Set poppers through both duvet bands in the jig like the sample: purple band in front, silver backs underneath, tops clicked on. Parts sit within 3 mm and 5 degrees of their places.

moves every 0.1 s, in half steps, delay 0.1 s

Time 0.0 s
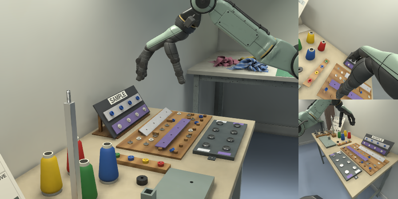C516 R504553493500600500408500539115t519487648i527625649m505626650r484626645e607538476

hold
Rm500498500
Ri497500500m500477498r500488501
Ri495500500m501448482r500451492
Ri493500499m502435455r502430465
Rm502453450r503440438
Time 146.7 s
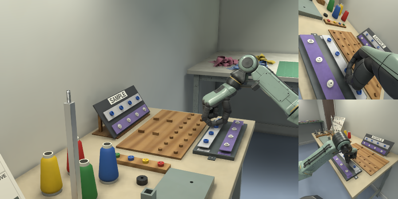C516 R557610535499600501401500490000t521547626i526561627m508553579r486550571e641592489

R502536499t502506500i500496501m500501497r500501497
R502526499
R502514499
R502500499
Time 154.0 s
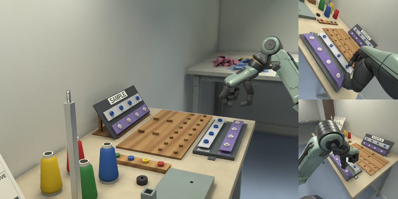C516 R579594547500600500400500506016t522532630i523581631m508553588r487548579e645592495

R478476509500532500500t500499499
R474478511500532500500
R472480512501530502500
R474484511501524502500
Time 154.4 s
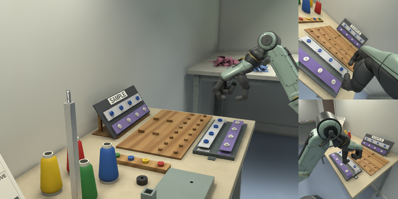C516 R574588550500600499405500530018t522530629i523582630m507553589r487548580e641591496

R480488508500516500500
R488494504500508500500
R496498502
hold
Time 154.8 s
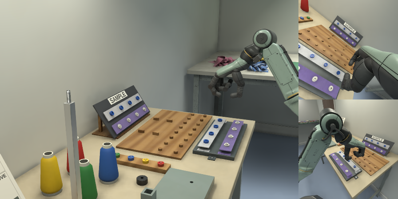C516 R570586551500600500408500540018t522530629i523582630m507553589r487548580e638590497

hold
hold
R494504488t500504500i500497500
R486508473t500505500i500495500
R478510457
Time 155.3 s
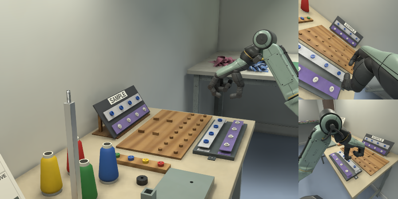C516 R569587549499600500408500540016t522532629i523581630m507553589r487548580e638590496

R472512447t500503500i500495500
R464516435i500495500
R458518425i501495500
R456522417500500500500t500502500i501495500
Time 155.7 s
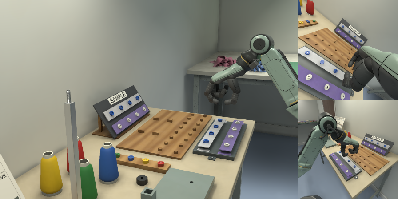C516 R561591534500600500408500540008t522536629i524574631m507553589r487548580e638593487

R455522413t500503500i501495500
R455520413500500500500t500503500i500495500
R455520415t500503500i500495500
R458522420t500504500i500495500
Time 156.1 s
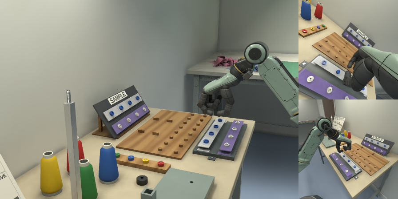C516 R552595518500600500409500541003t522539629i524569631m507553589r487548580e639594481

R460520428t500504500i501495500
R468524442t500505500i501495500
R479530459t500505500
R488530477t500505500
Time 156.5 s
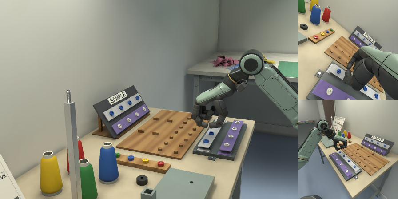C516 R544600503500600500409500540000t522544629i525563631m508553589r487548580e639594476

R495522491t500505499
R499512498500500500500t500500499i500499499
Rt500502498i500497498m500500499r500500498
R500500500m500500496r500500497
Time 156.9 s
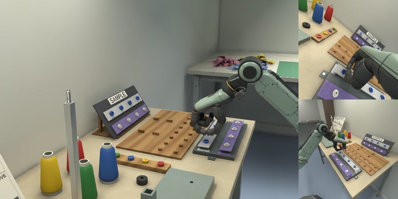C516 R543604501501600500409500541000t522546629i525563631m508553589r487548580e641595474

Rr500500496
Rm500500496r500500497
Rm500500497r500501497
hold
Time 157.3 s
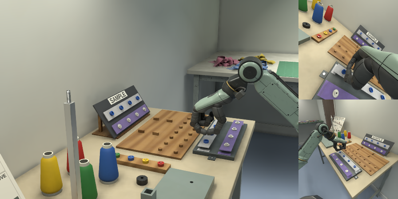C516 R543604501500600500409500540000t522547628i525562630m508553585r487548575e641595474

Rm500500498r500501498
R500498500i500499499
R500488500t500498500i499504500m500500501r500500501
R500478500t500490501i498513500m500500503r500499504
R500464500t500484501i497519500r500499506
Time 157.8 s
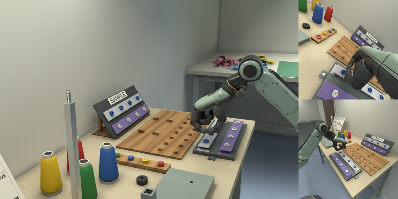C516 R543602501500600500409500540000t522546628i525564630m508553583r486549574e641595474

R500452500t500486502i498516500m500500503r500499505
R500446500m500500503
R500448500t501497499m500500504
R500458500t500499498
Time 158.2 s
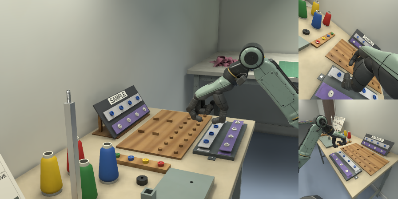C516 R543590501500600500409500541018t522530630i523582630m508553588r487548580e632592477

R500472500
R500484500
hold
hold
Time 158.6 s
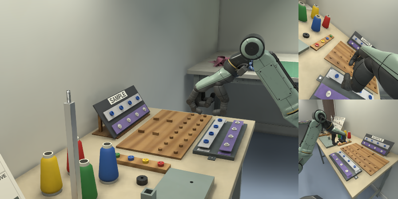C516 R543586501500600500409500540018t522530628i523583630m508553590r487548580e629591477

hold
hold
hold
hold
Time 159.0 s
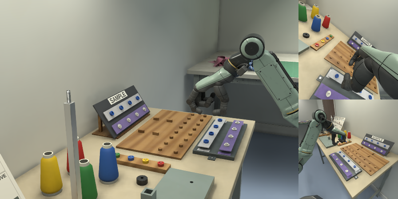C516 R543587501500600500409500540018t522530628i523583630m508553590r487548580e629591478

hold
hold
hold
hold
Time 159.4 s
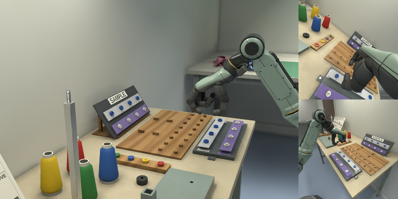C516 R543587501500600500409500540018t522530628i523583630m508553590r487548580e629591478

done
